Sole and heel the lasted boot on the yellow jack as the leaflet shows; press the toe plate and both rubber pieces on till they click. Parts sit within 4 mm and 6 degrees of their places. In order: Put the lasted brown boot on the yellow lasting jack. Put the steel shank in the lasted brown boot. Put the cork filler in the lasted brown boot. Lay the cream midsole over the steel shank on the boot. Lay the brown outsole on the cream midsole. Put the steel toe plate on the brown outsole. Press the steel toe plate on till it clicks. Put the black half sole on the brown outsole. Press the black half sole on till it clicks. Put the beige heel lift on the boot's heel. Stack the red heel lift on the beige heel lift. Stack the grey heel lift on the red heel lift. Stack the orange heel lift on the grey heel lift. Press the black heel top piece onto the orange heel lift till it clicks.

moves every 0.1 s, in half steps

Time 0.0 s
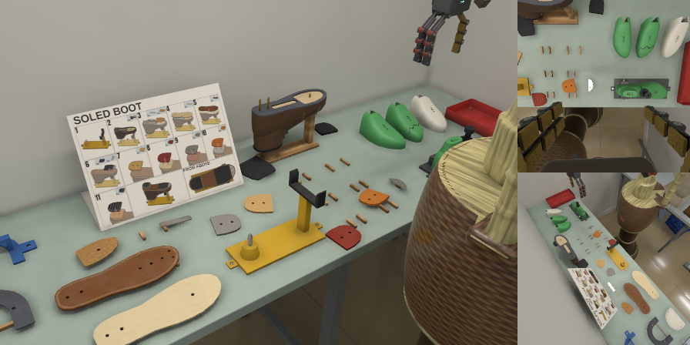C534 R621615557500600500581500559132e624480475

R499496496
B500505500
B501518500
B502532500
B502539500
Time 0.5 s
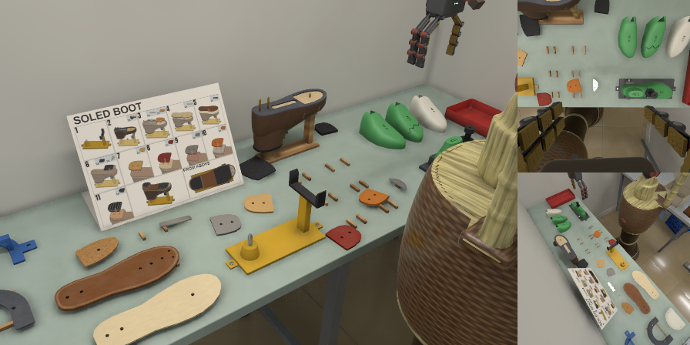C534 R614615553499600499581501559132e618480471

B501537500
B501525500
hold
hold
hold
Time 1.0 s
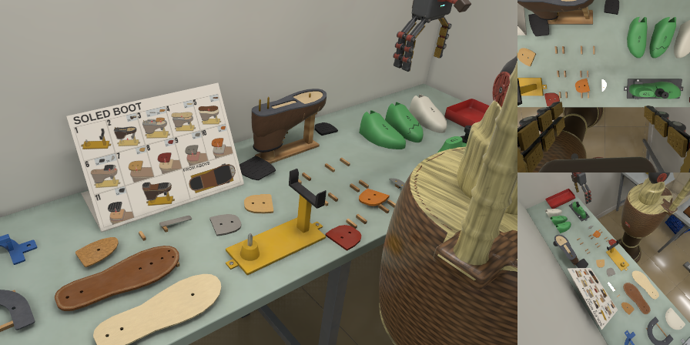C534 R607615548500600500581500559132e610481466

hold
hold
hold
hold
hold
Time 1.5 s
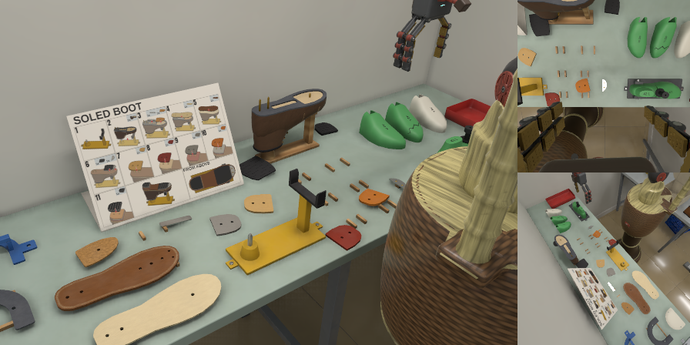C534 R606615547500600500581500559132e609480465

hold
R501500497
R499508496e497514503
R498524494e497532503
R498540494e498546505
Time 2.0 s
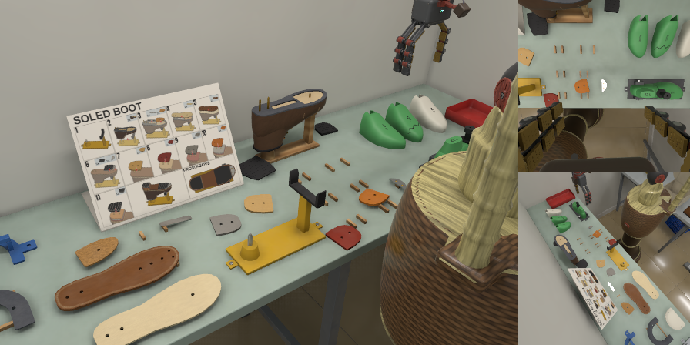C534 R606619547500600500581500559132e609483465

R499550496e499550509
R499550498e498550511
R501544497e498546507
R501536497e499544503
R500540496e500546504
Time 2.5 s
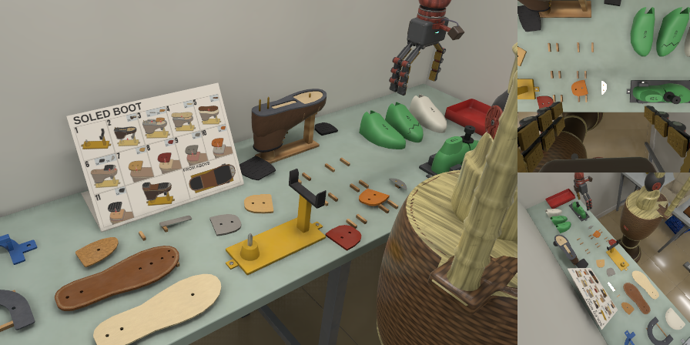C534 R606632548500600500581500559132e609495466

R499540496e498546505
R499538496e498544505
R499534498e500542504
R501528497e498540501
R501516497e499530498
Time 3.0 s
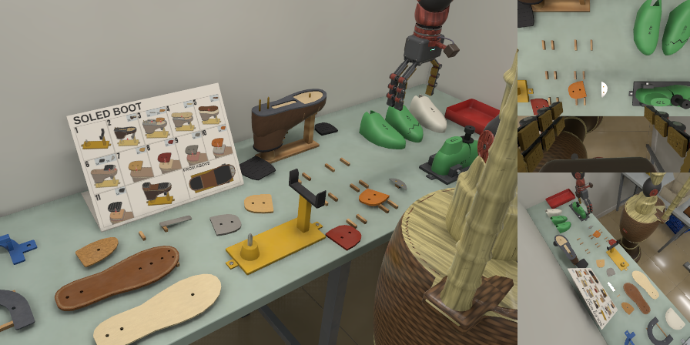C534 R606642547500600500581500559132e609506466

hold
hold
hold
hold
R495498498500500500468
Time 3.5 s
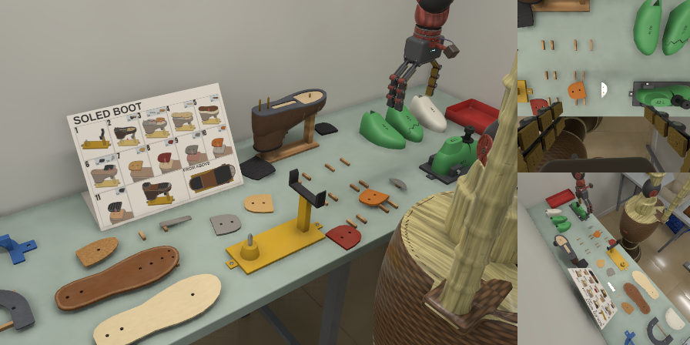C534 R606642548500600500581500559132e609508465

R475496507500496500500
R451496518500490500500
R423498528500478500500
R402498536500464500500
R390496543503452501500
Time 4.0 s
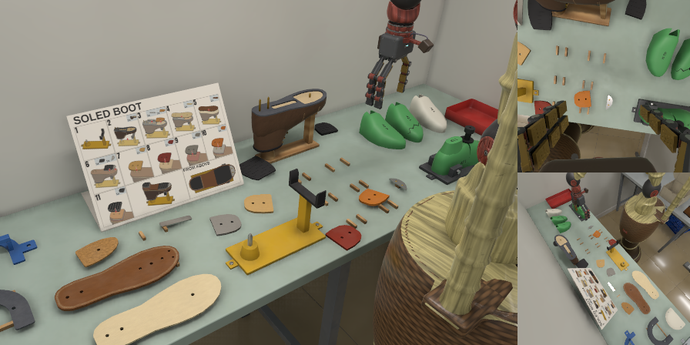C534 R588642555501600499567500574118e603510471

R385496547503442501500
R383496547501436502500
R382496545501432502500
R384496545501430504500
R386498544501430504500
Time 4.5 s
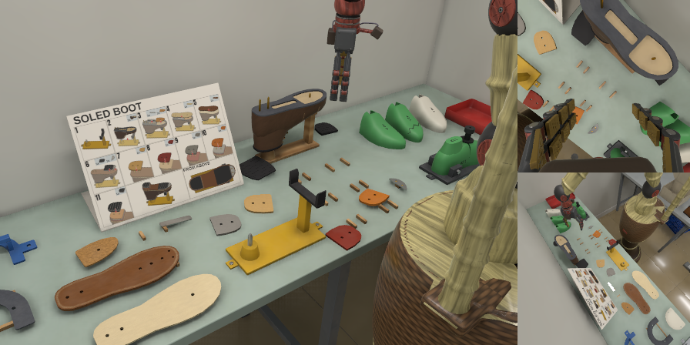C534 R558642568500600499513501599100e590518482

R387496546501430502500
R385498547501432502500
R383500547503438503500
R389508545503444503500
R411524535501454504500
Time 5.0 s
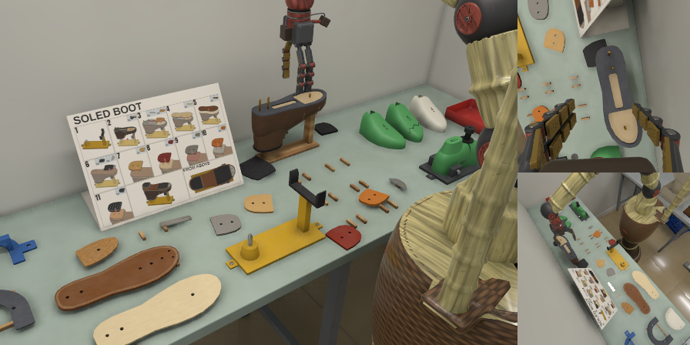C534 R527644581501600499457501590100e574531493

R438542523501466502500
R470550511503480501500
R494546502503490503500
R506526498
R506506498
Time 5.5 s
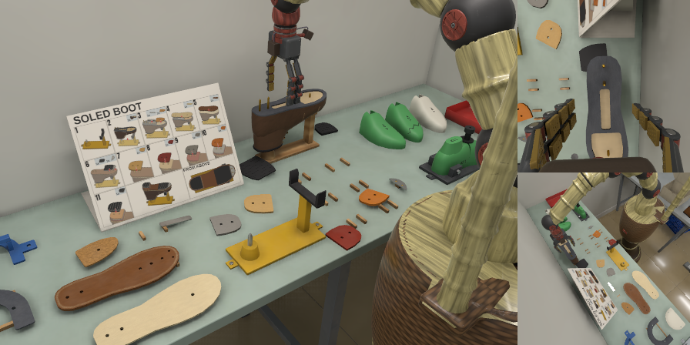C534 R521654583500600500444500583100e568540499

hold
hold
hold
hold
R503494497
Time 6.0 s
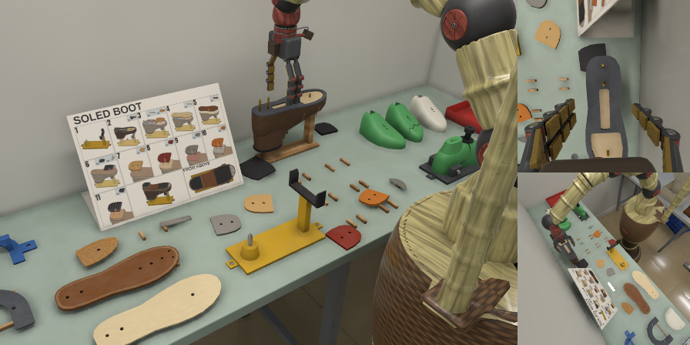C534 R521655583499600500445499583100e568540499

hold
R503494497
hold
hold
R502518499
R502538499
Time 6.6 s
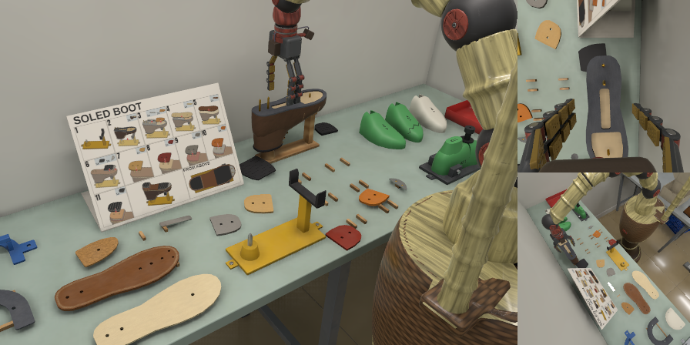C534 R521655583499600500445499583100e568541499

R502554499
R500554500500500500500
R503546497
R502530499
R502512499
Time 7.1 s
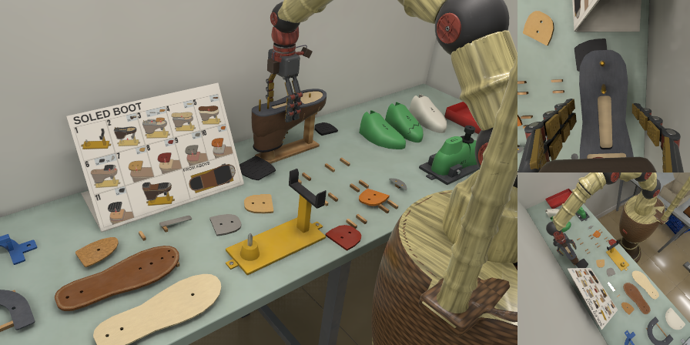C534 R521669584500600500445500583100e566547502

hold
hold
R501494497500500500460
R501496497500500500460
R502496499500500500460
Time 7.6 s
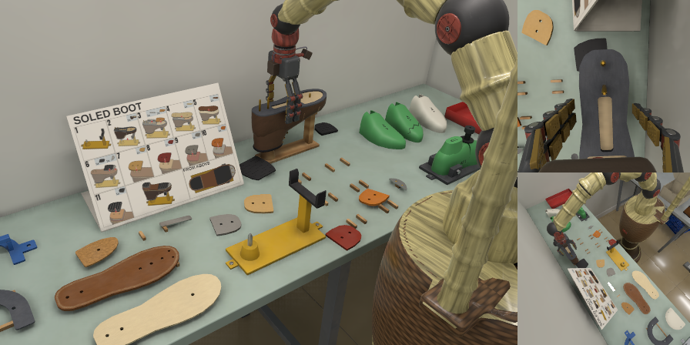C534 R522669583500600500445500583100e566548502

hold
R501496497500500500463
hold
hold
hold
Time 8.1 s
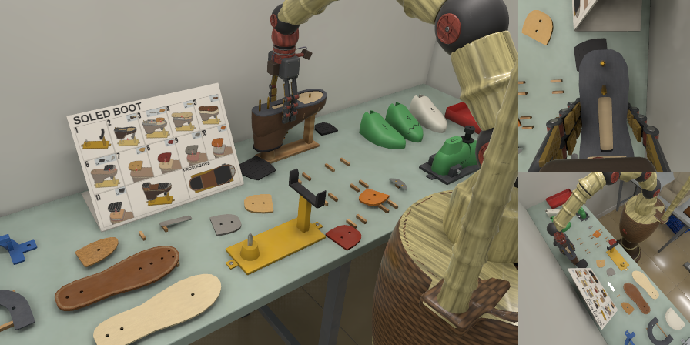C534 R521669583500600500445500583068e566548502

hold
hold
hold
hold
R502476499
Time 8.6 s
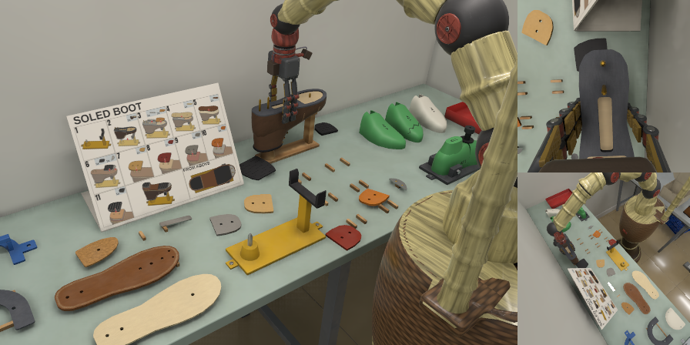C534 R522669583500600500445500583068e566548502

R502452499
R502428499
R502422493
R499428468
R495444440
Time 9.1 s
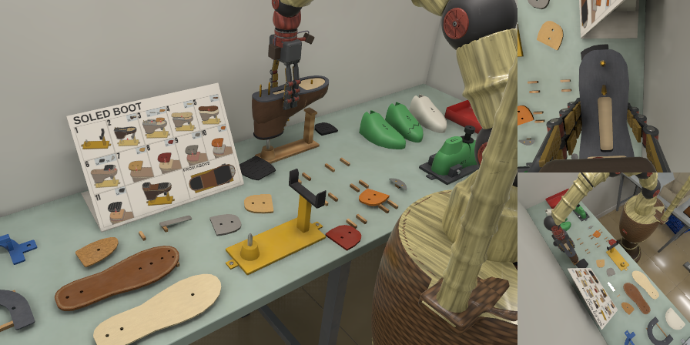C534 R521656579499600499445500583068e568539498

R490462414
R488478398
R488488392
R487490394
R489490393
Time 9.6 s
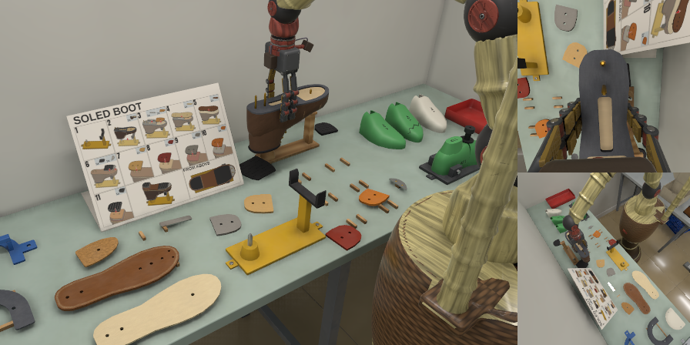C534 R518653553499600500445499583068e569526482

R490490393
R490490393
R490490393
R491490395
R491490395
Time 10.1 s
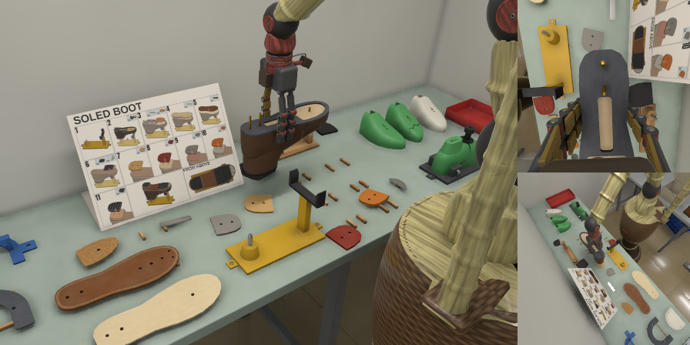C534 R514653524499600500445499583068e570517466

R491490395
R491490395
R490490393
R490490393
R490490393
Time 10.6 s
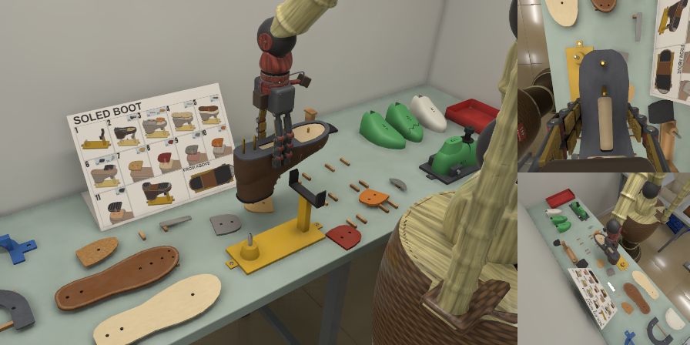C534 R511653496500600500445500584068e572511451

R489490395
R491494401
R492496409
R494504432
R497512458
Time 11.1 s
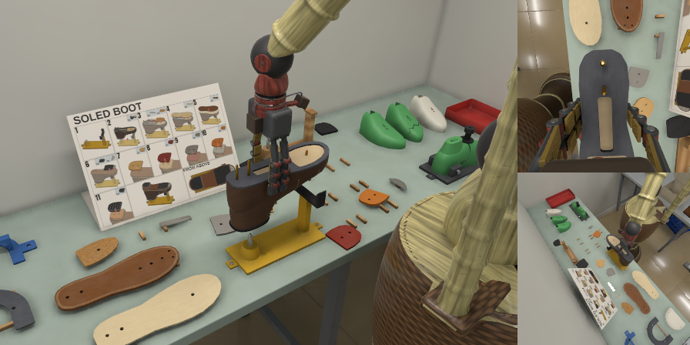C534 R508655473500600500445500583068e573509440

R502508482
R502498495
hold
hold
hold
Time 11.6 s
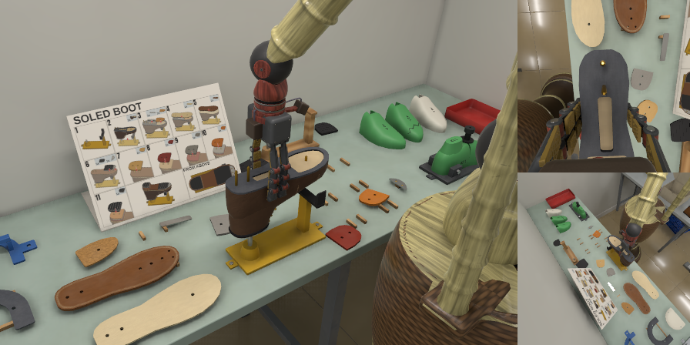C534 R508657472500600499445500583068e572509440

hold
R503494501
R505498502
R504504500
R504508500
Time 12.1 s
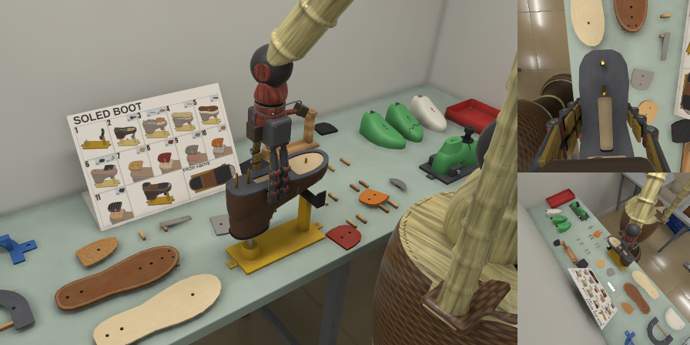C534 R508659472500600499445500583068e571510441

R504512499
R502512499
R502512499
R504512499
R504514499500500500500
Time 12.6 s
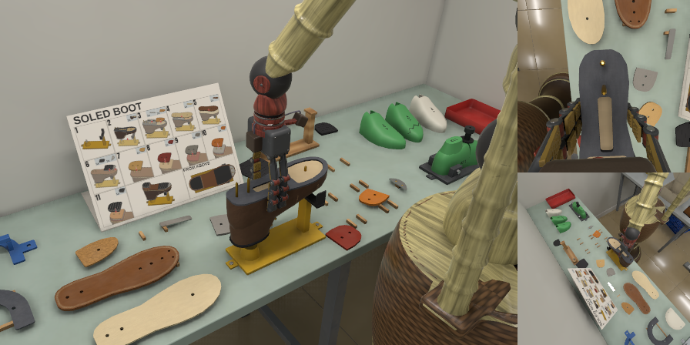C534 R509665472500600500445500583068e567513442

R502512499
R502510499
R502508499
R502502499
hold
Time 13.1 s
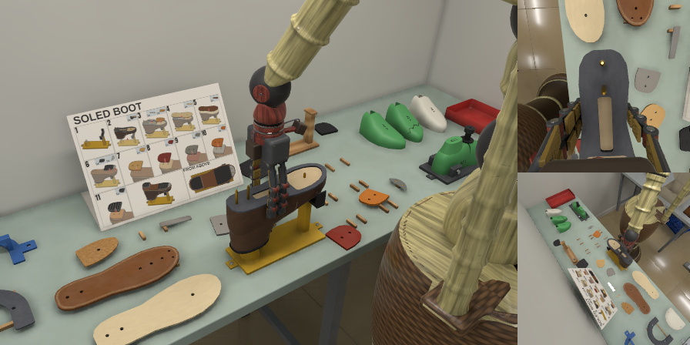C534 R508669472500600500445500583068e565515444

hold
R504500499500500500530
hold
hold
hold
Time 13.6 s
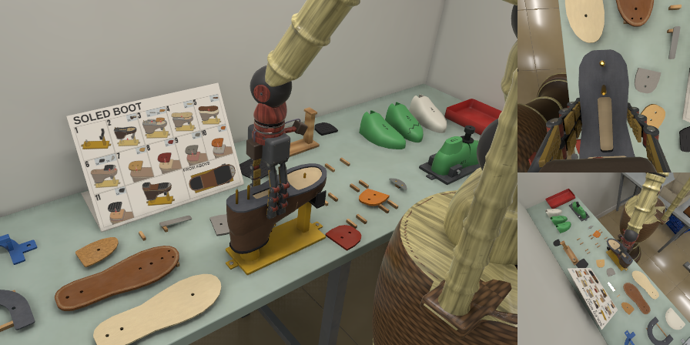C534 R508669472500600499445500583070e564515444

hold
hold
hold
hold
hold
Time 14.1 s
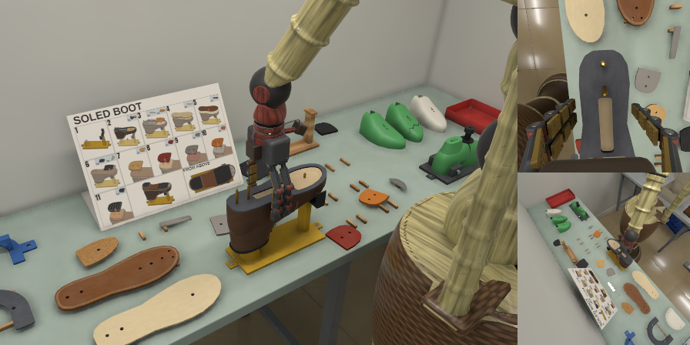C534 R509669472500600500445500583098e564515444

hold
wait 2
R502474499
R500450500
R489430506
R475422513498500501460
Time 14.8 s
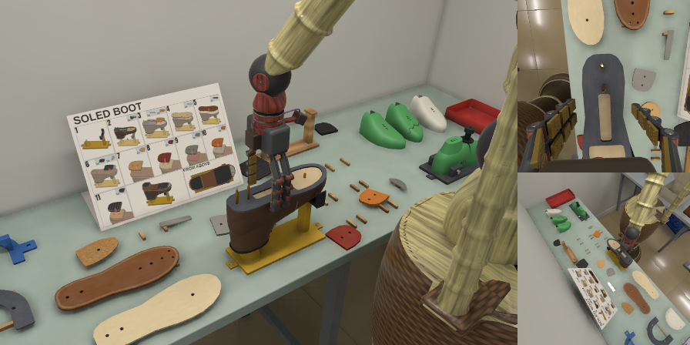C534 R508661472500600500445500583098e569511442

R448418526497500503460
R423422539497500503460
R405438548499500503500
R393460552498502505500
R390488553498502507460
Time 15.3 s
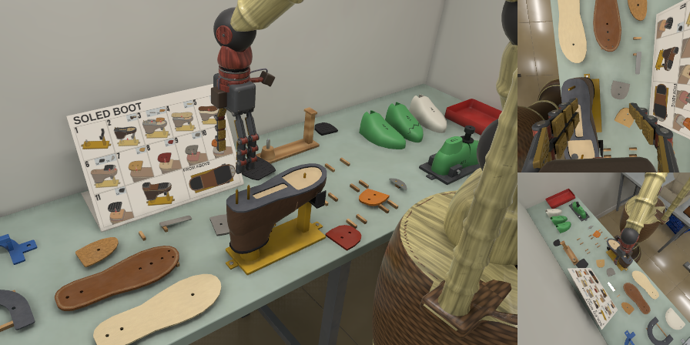C534 R486644483497600497445501584086e563512445

R396516553498502507460
R410554546498500507460
R424584536498500507467
R442606528499500509500
R453612524499502509500
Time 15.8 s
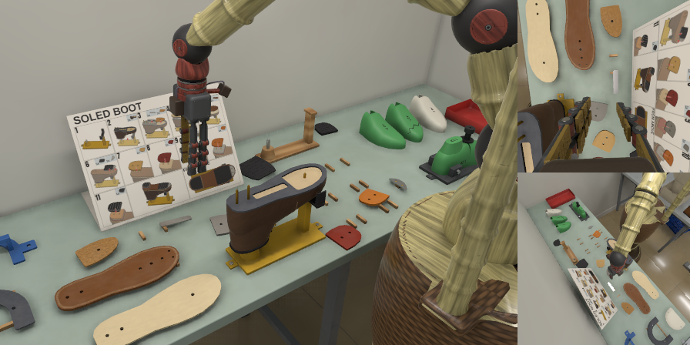C534 R463660494494600495446501584042e543529457

R461612521498502507500
R462608518498500507500
R471598515500500506500
R483582511
R491558505
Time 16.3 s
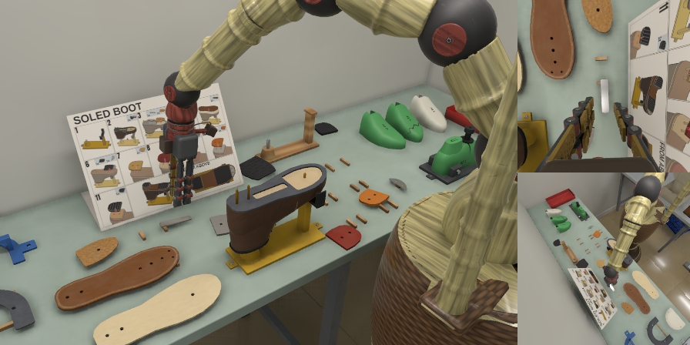C534 R453687499490599493446501584036e531549465

R500538500
R504518499501500504500
R506506498
R504500500
hold
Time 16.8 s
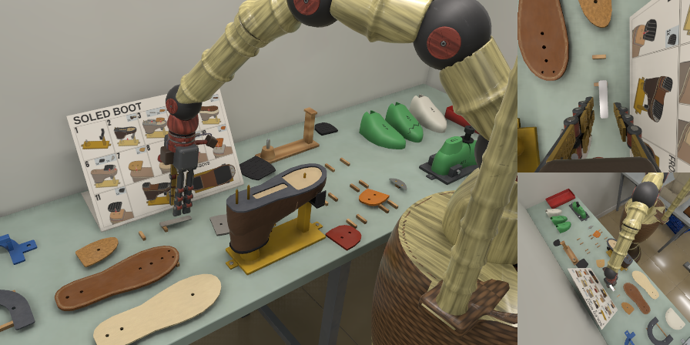C534 R453693499489599494446499584036e529552466

hold
R502496499
R502500499
R504518500
R506540500498500501500
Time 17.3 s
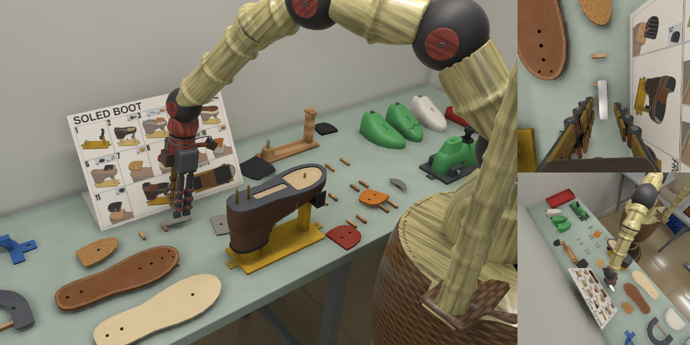C534 R453696499489599493446500584036e529554466

R504546499
R499536498
R499516498
R504502499
hold
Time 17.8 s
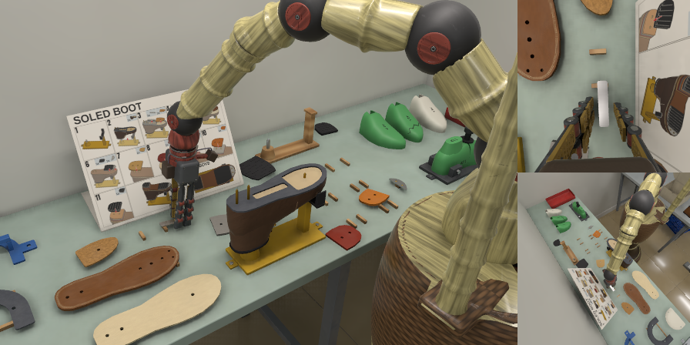C534 R453703499489599493446500584036e527560467

R504496500500500500478
hold
hold
hold
hold
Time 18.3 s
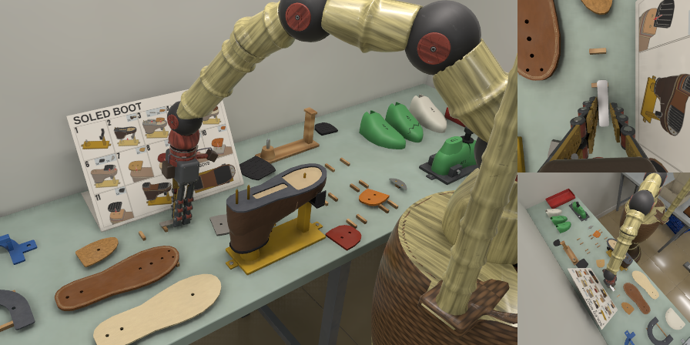C534 R453703499489599493446500584018e527560468

hold
hold
hold
R502496499500500500494
hold
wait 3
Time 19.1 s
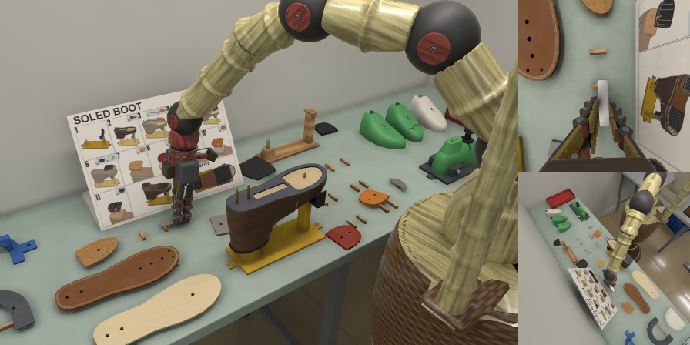C534 R453703499489599493446500584017e527560468

hold
hold
R504474499
R506450498
R513426495
R528418490
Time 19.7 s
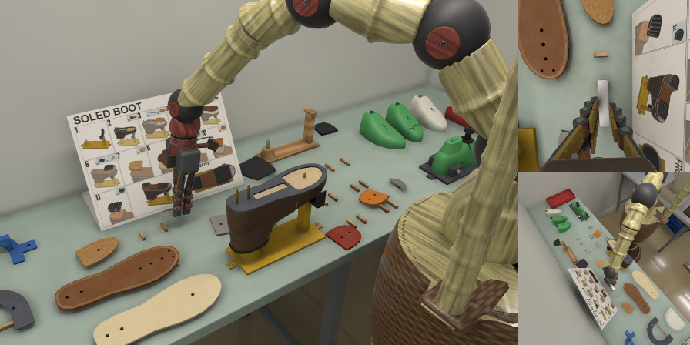C534 R455693498489599493446500584017e529553466

R547406483501500497500
R566400476502500495500
R578396469502500493500
R584398467501498491500
R584398469503498490500
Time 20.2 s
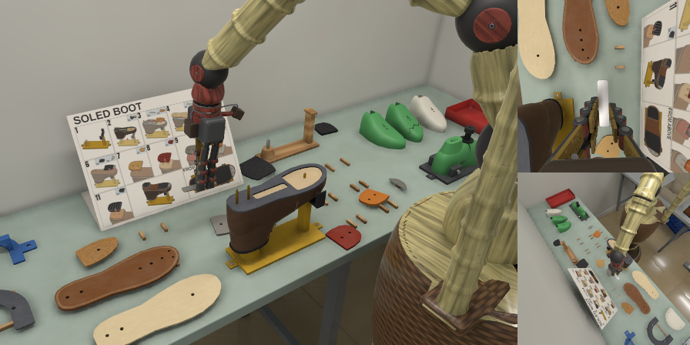C534 R473667491492600496446499584017e545530457

R586402468503498490500
R594410466503498490500
R603424460
R610448457502500493500
R615472458502500493500
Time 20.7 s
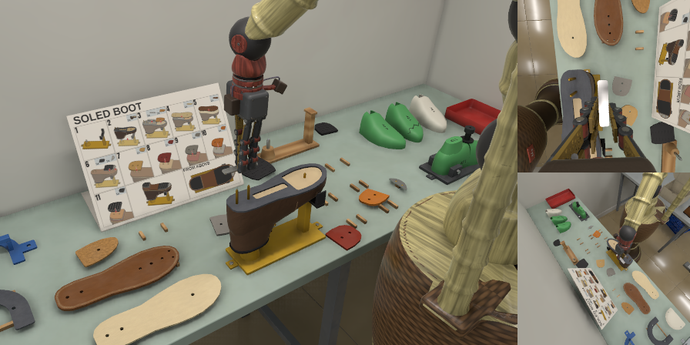C534 R498649481497600499445499583017e568511444

R603500462501498491500
R584520469
R549538482500500496500
R521542492
R506528498
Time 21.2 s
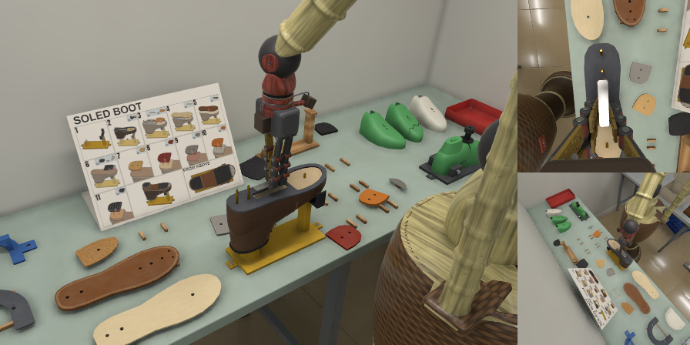C534 R513656476500600499444501583017e574508441

hold
R504496499
hold
hold
hold
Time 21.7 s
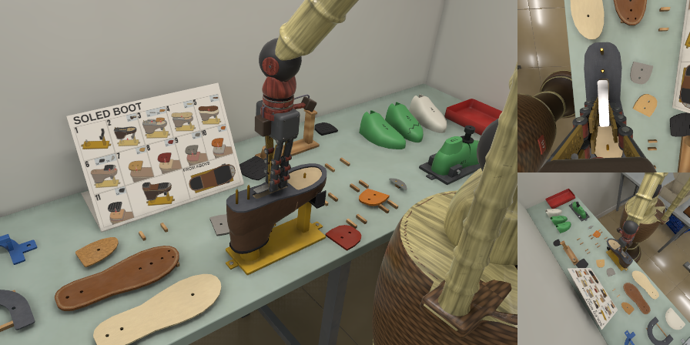C534 R513657476500600500444500583017e574509441

R501500502
R503502501
R504508500
R504510499502500499500
R502506499
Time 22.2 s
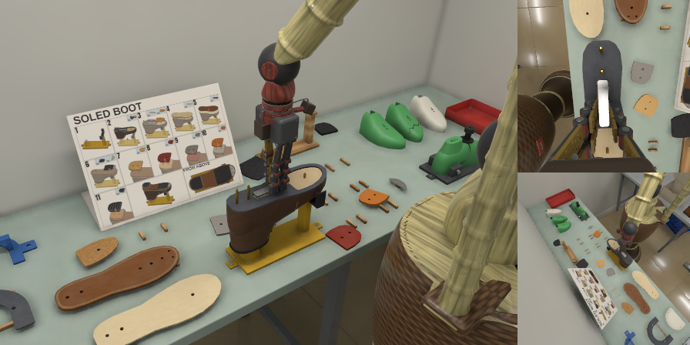C534 R513659476501600500444500583017e572510442

R502500499500500500500
hold
hold
hold
R502498499
R502498499500500500510
